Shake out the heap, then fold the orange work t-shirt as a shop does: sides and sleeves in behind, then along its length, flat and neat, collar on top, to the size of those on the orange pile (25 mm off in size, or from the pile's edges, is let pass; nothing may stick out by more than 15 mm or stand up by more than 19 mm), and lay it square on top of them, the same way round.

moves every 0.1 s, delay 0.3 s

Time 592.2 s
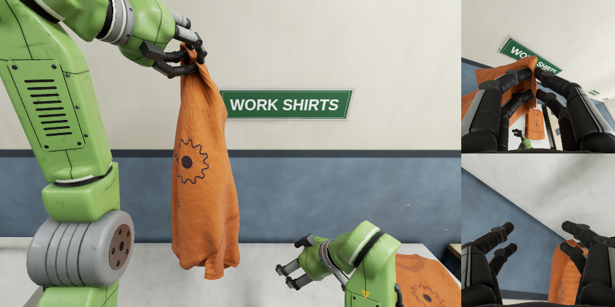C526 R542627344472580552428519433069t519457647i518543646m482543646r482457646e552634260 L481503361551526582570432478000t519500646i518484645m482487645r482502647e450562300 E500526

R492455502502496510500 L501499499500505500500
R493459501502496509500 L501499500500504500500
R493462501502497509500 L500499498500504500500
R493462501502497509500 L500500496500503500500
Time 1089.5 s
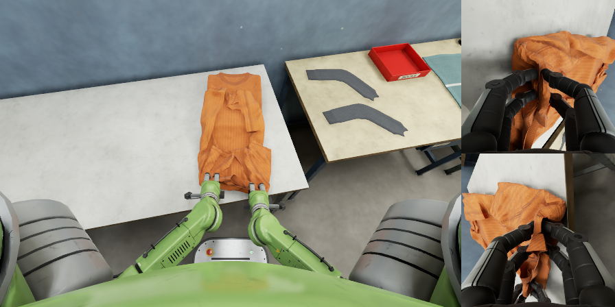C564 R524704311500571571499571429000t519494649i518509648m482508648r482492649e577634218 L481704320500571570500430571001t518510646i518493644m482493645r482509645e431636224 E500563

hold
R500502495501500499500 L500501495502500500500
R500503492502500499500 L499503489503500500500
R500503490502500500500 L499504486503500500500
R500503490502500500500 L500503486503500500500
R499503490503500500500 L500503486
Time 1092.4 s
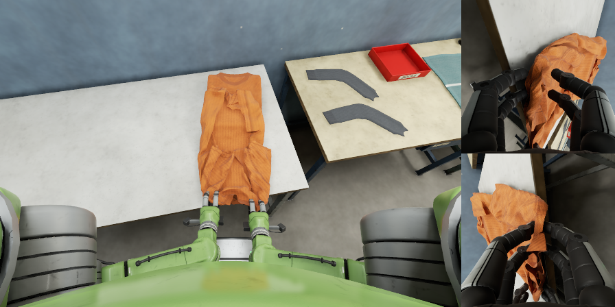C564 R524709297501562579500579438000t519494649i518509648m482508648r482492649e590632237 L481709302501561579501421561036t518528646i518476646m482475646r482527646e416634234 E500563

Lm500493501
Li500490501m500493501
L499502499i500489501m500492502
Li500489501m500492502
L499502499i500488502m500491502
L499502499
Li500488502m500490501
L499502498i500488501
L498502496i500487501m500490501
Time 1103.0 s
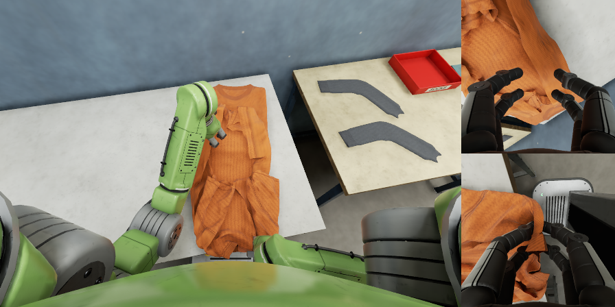C564 R523684253500600509500509400000t519494648i518509648m482509649r482492648e599624236 L480654344500596526423483561044t518530646i518470646m482470647r482530647e457628263 E500563

R499500490 B510500500
R500499491 B508500500
R500499492 B507500500
R500500492 B506500500
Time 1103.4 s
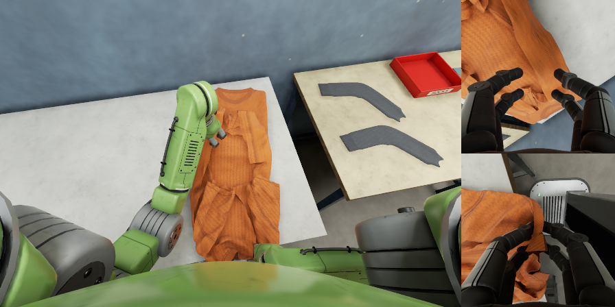C564 R523684248500600509500509400000t519494648i518509648m482509649r482492648e600624245 L480654344500596526423483561044t518530646i518470646m482470647r482530647e457628263 E500563

R499500494 B505500500
R499500495 B503500500
B502500500
hold
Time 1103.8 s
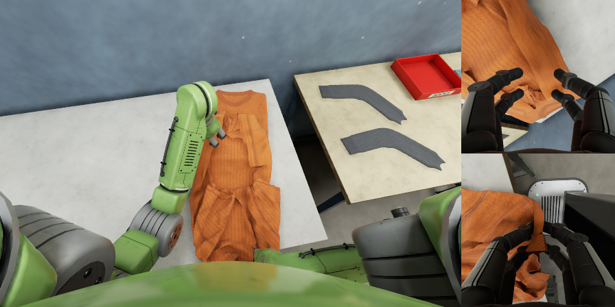C564 R524684245500600508500508400000t519494648i518509648m482509649r482492648e599624251 L480654344500596526423483561044t518530646i518470646m482470647r482530647e457628263 E500563

hold
hold
hold
hold
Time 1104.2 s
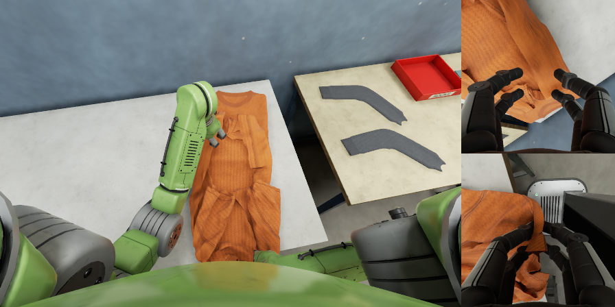C564 R524684244500600508500508400000t519494648i518509648m482509649r482492648e598624253 L480654344500596526423483561044t518530646i518470646m482470647r482530647e457628263 E500563

hold
hold
Re500508500 L504502503499506501500t500506500i500494500m500495500r500506500e503504507
L509505506497512502500e505502513
L512506508497515503500t500504500e506498515
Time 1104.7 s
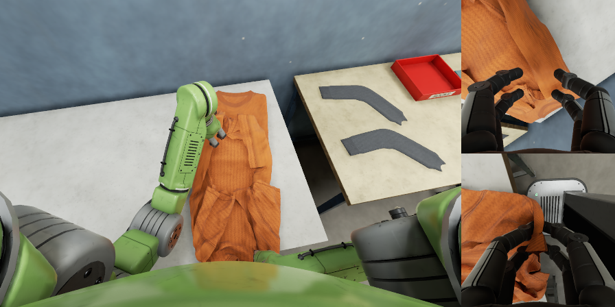C564 R523684244500600508500508400000t519494648i518509648m482509649r482492648e599624253 L480654344500596526423483561044t518530646i518470646m482470647r482530647e457628263 E500563

L513505508497516503500e506494513
L512507507497516503500e506495513
L512507507497516502500e506495513
Re500500500 L512506508497515502500e506493513
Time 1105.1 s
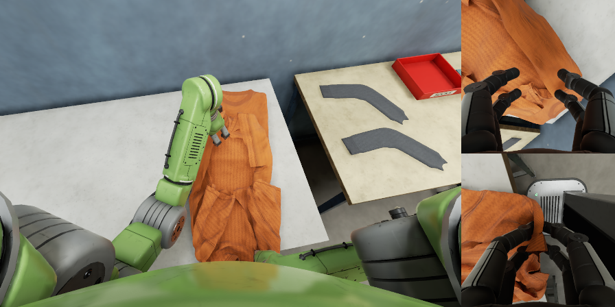C564 R523682244500600508500508400000t519494648i518509648m482509649r482492648e598625253 L484654347501597523435483574055t518535646i518465646m482465647r482535647e459626267 E500563

L512506508497515503500
L512506507497515503500
L512506508497516502500
L512506508497516502500
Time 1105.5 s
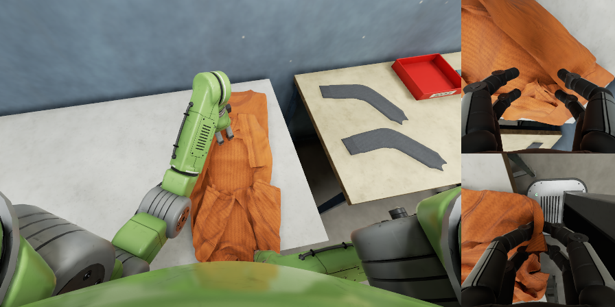C564 R523683244500600508500508400000t519494648i518509648m482509649r482492648e598625253 L489658350501599517454485587055t518535646i518464646m482465647r482536647e461624273 E500563

L512506507497515503500
L510507507497515503500
L509507507497514502500
L507510505498509501500
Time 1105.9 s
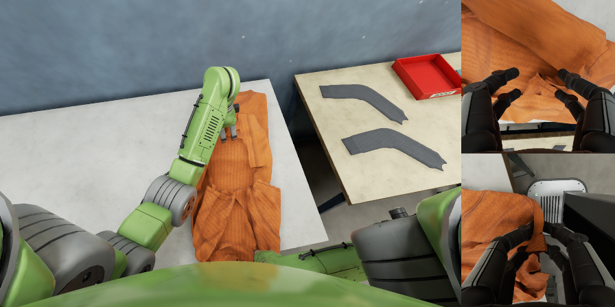C564 R523683244500600508500508400000t519494648i518509648m482509649r482492648e598625253 L495661354501599512476489596055t518535646i518464646m482465647r482536647e465621278 E500563

L505511503
L502512502
L501512502
L501513502
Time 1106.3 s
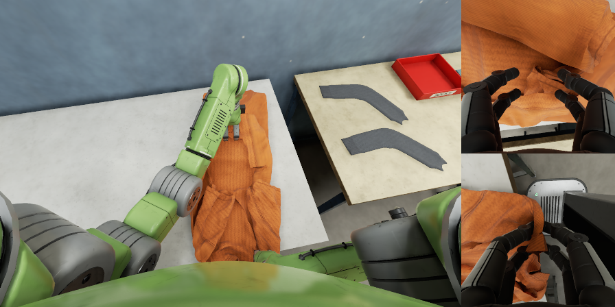C564 R523683244500600508500508400000t519494648i518509648m482509649r482492648e598625253 L498665357499600508492492599055t518535646i518464646m482465647r482536647e468619283 E500563

L501512501
L500508500
L500502500
hold
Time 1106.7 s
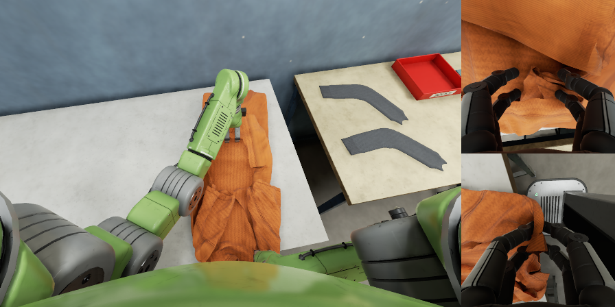C564 R523683244500600508500508400000t519494648i518509648m482509649r482492648e598625253 L499670358499600508492492599055t518535646i518464646m482465647r482536647e468621284 E500563

hold
hold
hold
L498499499
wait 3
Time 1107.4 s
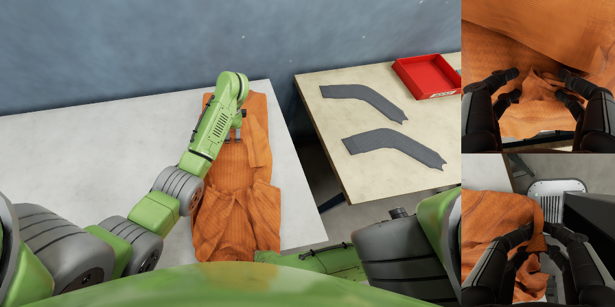C564 R523683244500600508500508400000t519494648i518509648m482509649r482492648e598625253 L500671358499600508492492599055t518535646i518464646m482465647r482536647e468621284 E500563

hold
L499500499t500495500i500505500m500505500r500495500
hold
L499501499t500495500m500505500r500495500
Lt500495500i500505500m500505500r500495500
Lt500495500m500505500r500495500
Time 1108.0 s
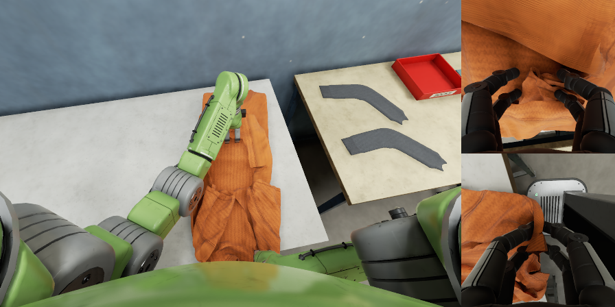C564 R523683244500600508500508400000t519494648i518509648m482509649r482492648e598625253 L499672358499600508492492599050t518533646i518467646m482467647r482534647e468621284 E500563

Lt500495500i500504500m500505500r500495500
Lt500495500i500504500m500505500r500495500
Lt500495500i500504500m500505500r500495500
Lt500495500i500504500m500505500r500495500
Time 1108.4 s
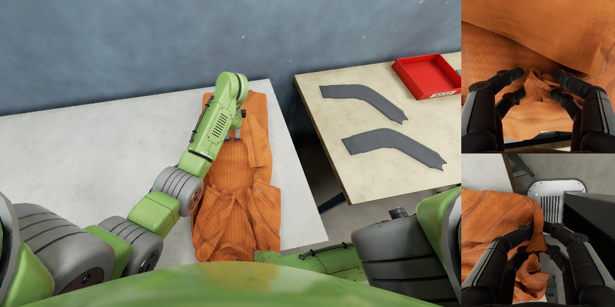C564 R523683244500600508500508400000t519494648i518509648m482509649r482492648e598625253 L499672358499600508491492599039t518526646i518472646m482473647r482528647e468621284 E500563

Lt500496500i500504500m500505500r500495500
Lt500496500i500504500m500505500r500495500
Lt500496500i500504500m500505500r500495500
Lt500496500i500504500m500505500r500494500
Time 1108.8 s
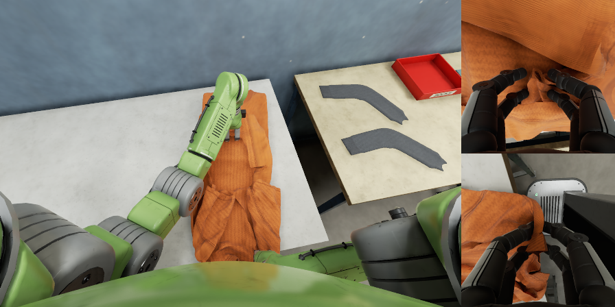C564 R523683244500600508500508400000t519494648i518509648m482509649r482492648e598625253 L499672358499600508491492599028t518520646i518476646m482479647r482522647e468621284 E500563

Lt500496500i500504500m500505500r500494500
Lt500496500i500504500m500505500r500494500
Lt500496500i500504500m500506499r500494499
Lt500495500i500504500m500506499r500494499
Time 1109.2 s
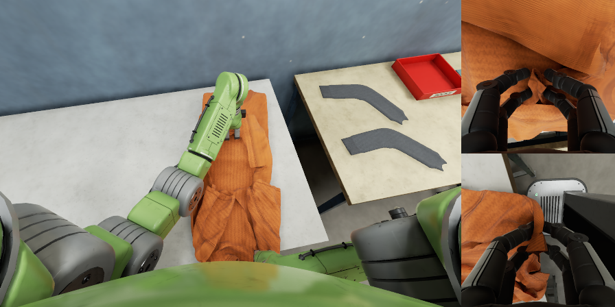C564 R523683244500600508500508400000t519494648i518509648m482509649r482492648e598625253 L499672358499600508491492599018t518515646i518481646m482484647r482516647e468621284 E500563

Lt500495500i500504500m500505500r500494500
Lt500495500i500504500m500505500
L499498499t500495500i500504500m500506499r500494499
L499493501t500495500i500504500m500507499r500492499
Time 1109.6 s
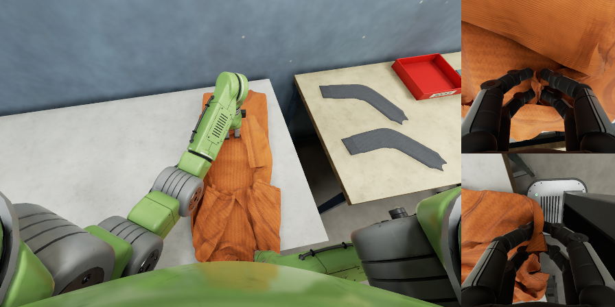C564 R523683244500600508500508400000t519494648i518509648m482509649r482492648e598625253 L499672358499600508491492599008t518510646i518486646m482489647r482510647e468621284 E500563

L499487503t500495500i500505500m500508499
L499484504t500495499m500503498r500496498
L499483504t500495499i500507499m500503498
L499483504t500495498i500507497m500510496r500489496
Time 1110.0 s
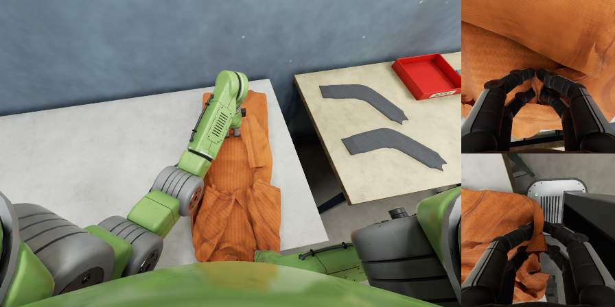C564 R523683244500600508500508400000t519494648i518509648m482509649r482492648e598625253 L499670359499600508491492599001t518505647i518488647m482490648r482509649e468621284 E500563

L500484504t500489494i500516493m500519492r500481492
L499490502t500483490i500524487m500527486r500473486
Lt500482490i500526486m500529485r500471484
Lt500482490
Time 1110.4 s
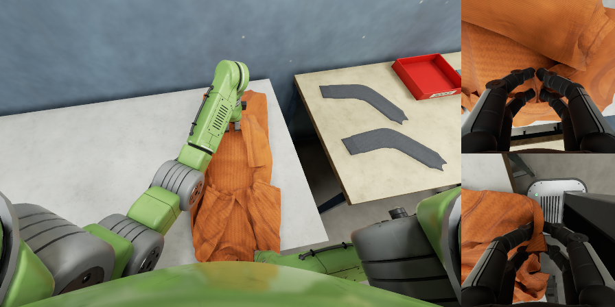C564 R523683244500600508500508400000t519494648i518509648m482509649r482492648e598625253 L499663361499600508491492599000t518504648i518488648m482490648r482509648e469618286 E500563

hold
hold
Lm500529484
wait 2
L500498507503500500500
L501496515505500500500
R499500500 L502495519506500499500
L502496519507500499500
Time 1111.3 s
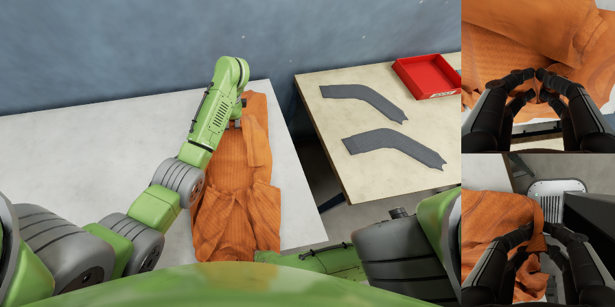C564 R523683244500600508500508400000t519494648i518509648m482509649r482492648e598625253 L499662361499600508491492599000t519504647i518489647m482490648r482508648e469617287 E500563

L502496519507500500500
R499500499 L502496519507500500500
L502497518506500499500
R499501500 L503497518506500499500
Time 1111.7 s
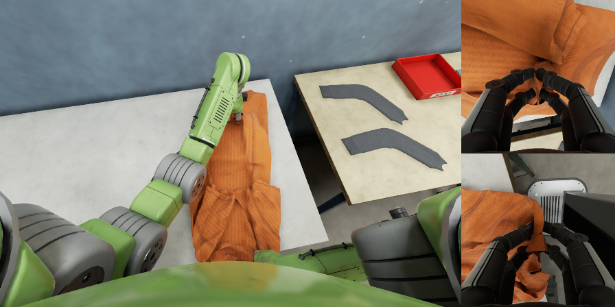C564 R523683244500600508500508400000t519494648i518509648m482509649r482492648e598625252 L500661370500599517492483598000t519504647i518489647m482490648r482508648e470616290 E500563

L506498518507501500500
R499500501 L508500516507501500500
R500500501 L510501515506501500500
R500500501 L511500515506501500500
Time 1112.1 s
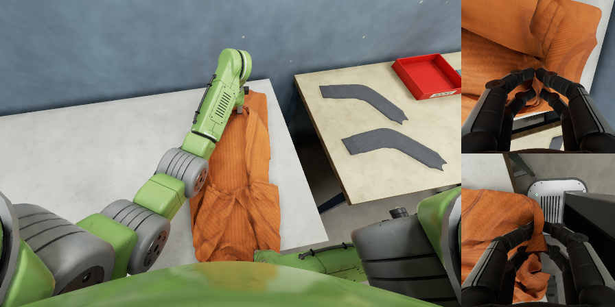C564 R523683245500600508500508400000t519494648i518509648m482509649r482492648e598625252 L502659378500597525492475596000t519504647i518489647m482490648r482508649e471615293 E500563

R499500501 L511501515506501500500
R499500501 L511501514506501500500
R499501501 L511502514506501500500
R499501501 L511502513506501500500
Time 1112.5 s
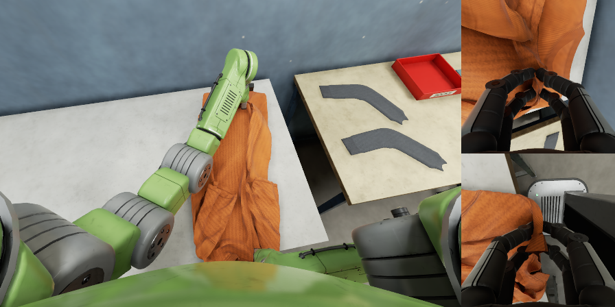C564 R523683245500600508500508400000t519494648i518509648m482509649r482492648e599625251 L506660385500594533493467594000t519504647i518489647m482490648r482509649e474614295 E500563

R499500501 L511503510505501500500
R499500501 L510503508505502500500
R499501501 L510504507505502500500
R499501501 L510505506505501500500
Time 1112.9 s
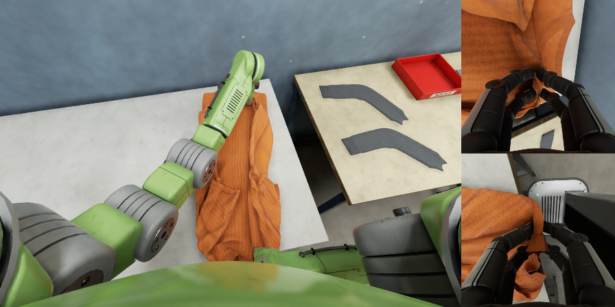C564 R523684246500600508500508400000t519494648i518509648m482509649r482492648e599625249 L511661391500592540495460592000t519504647i518489647m482491648r482509649e477612298 E500563

R499501501 L510505505504501501500
R500501501 L510505505504502501500
R500501502 L510505506504502500500
L510504506504501500500
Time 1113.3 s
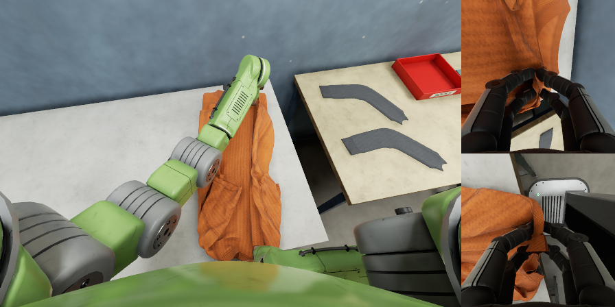C564 R523684247500600508500508400000t519494648i518509648m482509649r482492648e599625247 L516664395500589545498455589000t519504647i518489647m482491648r482509649e479612298 E500563

R499501500 L506502503
hold
L499499499501500500500
hold
